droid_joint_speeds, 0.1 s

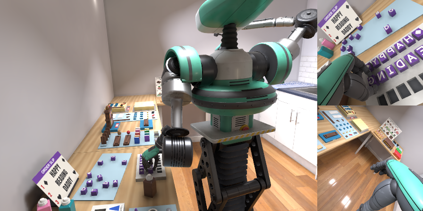R joints -3 125 28 121 105 -62 48, 414 -241 526, 0 0 -100, 100 0 0, 96, tips 15 -12 123, 21 106 124, 4 106 125, -13 107 122, -28 104 102. L joints -42 16 -9 128 -31 -87 97, 190 304 39, 0 0 -100, -22 -97 0, 10, tips 15 -30 124, 15 -64 125, 7 -45 63, -10 -43 56, -22 -41 51. Torso joints 455. Base. Camera -696 509 606, 93 -28 -25, -30 -95 -5

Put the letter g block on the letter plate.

[0.00, 0.00, 0.00, 0.00, 0.00, 0.00, 0.00, 0.00, 0.000, 0.000, 0.000, 0.000, 0.000, 0.000, 0.000, 0.000, 0.000, 0.000, 0.000, 0.000, 0.000, 0.000, 0.000, 0.01, -0.01, -0.01, -0.03, -0.01, 0.02, 0.01, 1.00, 0.000, 0.000, 0.000, 0.000, 0.000, 0.000, 0.000, 0.000, 0.000, 0.000, 0.000, 0.000, 0.000, 0.000, 0.000, 0.000, 0.000, 0.000, 0.00]
